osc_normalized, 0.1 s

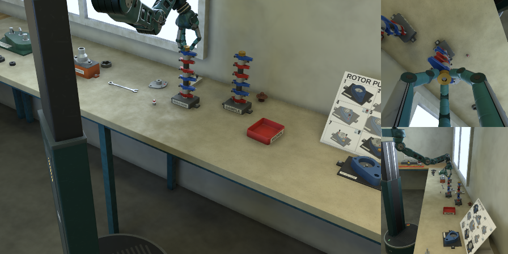R 504 375 279, -1 0 -100, -80 60 1, 25, tips 0 -21 152, 17 10 152, -18 11 152. Base. Camera -299 -1302 1037, 38 76 -53, 90 -43 2

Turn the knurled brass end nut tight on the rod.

[0.000, 0.000, 0.000, 0.001, -0.007, -0.112, 0.65, 0.000, -0.013, 0.003, 0.014, 0.010, 0.004, -0.013, 0.010, 0.004, 0.000, 0.000, 0.000]
